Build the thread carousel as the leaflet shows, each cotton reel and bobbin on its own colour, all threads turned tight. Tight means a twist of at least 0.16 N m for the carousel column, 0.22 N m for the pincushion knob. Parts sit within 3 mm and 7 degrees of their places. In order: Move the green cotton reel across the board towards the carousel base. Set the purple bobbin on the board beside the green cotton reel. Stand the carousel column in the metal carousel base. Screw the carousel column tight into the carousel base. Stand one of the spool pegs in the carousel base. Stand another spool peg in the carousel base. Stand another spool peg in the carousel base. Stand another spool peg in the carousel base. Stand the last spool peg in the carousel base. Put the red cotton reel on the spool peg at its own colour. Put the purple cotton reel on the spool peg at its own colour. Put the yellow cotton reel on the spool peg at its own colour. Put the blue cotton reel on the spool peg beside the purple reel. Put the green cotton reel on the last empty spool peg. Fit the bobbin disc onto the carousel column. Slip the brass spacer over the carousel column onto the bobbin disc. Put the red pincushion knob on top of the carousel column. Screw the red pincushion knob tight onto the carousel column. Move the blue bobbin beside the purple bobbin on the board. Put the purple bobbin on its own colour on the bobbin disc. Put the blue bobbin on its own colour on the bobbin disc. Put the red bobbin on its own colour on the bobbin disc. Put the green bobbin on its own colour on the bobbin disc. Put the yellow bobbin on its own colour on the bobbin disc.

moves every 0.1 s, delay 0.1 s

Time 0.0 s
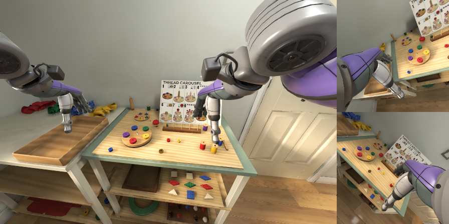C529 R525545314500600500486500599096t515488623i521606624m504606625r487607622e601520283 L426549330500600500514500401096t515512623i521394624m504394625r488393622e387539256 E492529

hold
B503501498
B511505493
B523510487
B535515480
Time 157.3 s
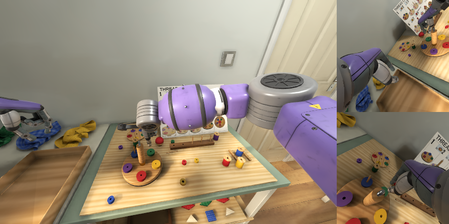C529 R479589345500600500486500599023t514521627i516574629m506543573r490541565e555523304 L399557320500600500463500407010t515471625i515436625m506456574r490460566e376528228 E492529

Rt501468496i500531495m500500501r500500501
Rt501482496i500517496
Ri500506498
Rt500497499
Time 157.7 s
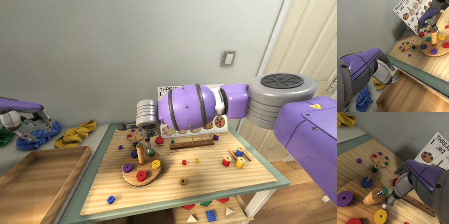C529 R479589345500600500486500599072t515487623i516606624m506543574r490541566e555523304 L399557320500600500463500407010t515471625i515436625m506456574r490460566e376528228 E492529

Rt501503501i500498501
R500498500t500509502i499491502
R500495500500499499500t500515502i499489502
R500489500500498498500t500514499i500488501
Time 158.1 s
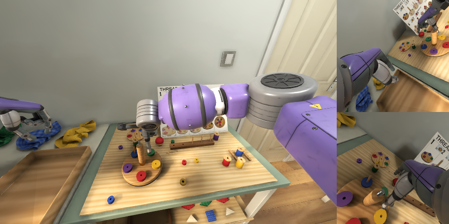C529 R479588345501600500485500599059t515496625i515597626m506543574r490541566e555523304 L399557320500600500463500407010t515471625i515436625m506456574r490460566e376528228 E492529

R499485501500497497500t500510495i500489494
R499480503501497497500t500509489i500490490
R500477506501497497500t501511484i501490483
R503477511501497496500t501510487i501490487
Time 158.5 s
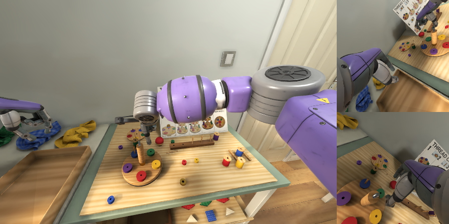C529 R479580346505600501481500598035t516512614i515581614m506543574r490541566e554518303 L399557320500600500463500407010t515471625i515436625m506456574r490460566e376528228 E492529

R505480516500497496500t501511492i501490493
R507485520500497497500t501510498i501490499
R511489523501497497500t501511499i501488500
R516493521501497497500i501495500
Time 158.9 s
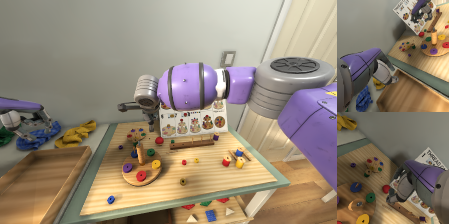C529 R482573354510599502477500597015t517525607i517567608m506543574r490541566e554516303 L399557320500600500463500407010t515471625i515436625m506456574r490460566e376528228 E492529

R519496517501497497500i501495500
R523500511501497496500t500502500i500499500
R525503503502497496500t500499499i501493497m500500499r500500499
R525507495502497497500t500498500i500499500m500501500r500499500e522497496
